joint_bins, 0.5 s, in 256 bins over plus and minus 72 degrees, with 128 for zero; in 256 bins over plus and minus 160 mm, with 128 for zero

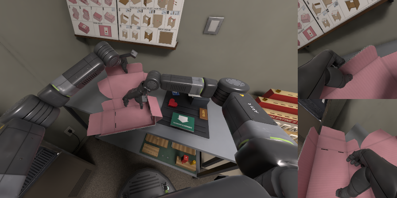R joints 82 33 -86 99 81 -52 1, 478 -10 918, -1 2 -100, 42 91 1, 80, tips 15 -1 124, 21 94 126, 4 94 125, -12 95 121, -27 94 107. L joints 82 16 -65 79 40 -71 52, 649 2 1055, 23 -16 -96, -96 13 -25, 0, tips 15 -41 124, 20 -53 125, 5 -52 125, -13 -50 122, -27 -49 108. Torso joints 290. Base. Head -12 44. Camera 94 -17 1381, 67 -15 -73, -21 -98 1

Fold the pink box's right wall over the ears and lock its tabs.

121 125 126 122 126 132 119 211 128 128 128 128 128 128 128 128 128 128 128 128 128 128 128 128 128 128 128 128 128 128 0 128 128 128 128 128 128 128 128 128 128 128 128 128 128 128 128 128 128 128 128 128
